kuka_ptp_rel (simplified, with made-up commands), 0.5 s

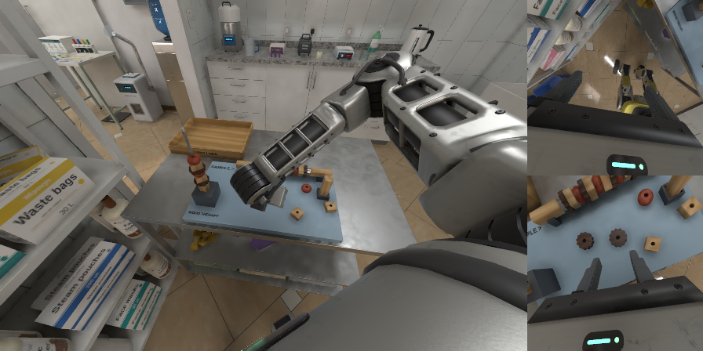R joints 93 32 -121 123 -124 90 146, 388 -190 123, 36 -39 -85, -73 -68 1, 51. L joints -5 125 35 121 133 -93 44, 299 271 421, 0 0 -100, 0 -100 0, 110. Torso joints 453. Head -26 47. Camera 112 -35 547, 62 -30 -73, -44 -90 0

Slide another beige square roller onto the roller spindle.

R: PTP_REL {A1 -8.62, A2 9.51, A3 0.27, A4 0.33, A5 -3.21, A6 3.37, A7 12.04}
L: PTP_REL {A1 0.06, A2 -0.01, A3 0.01, A4 -0.09, A5 0.05, A6 -0.11, A7 -0.06}
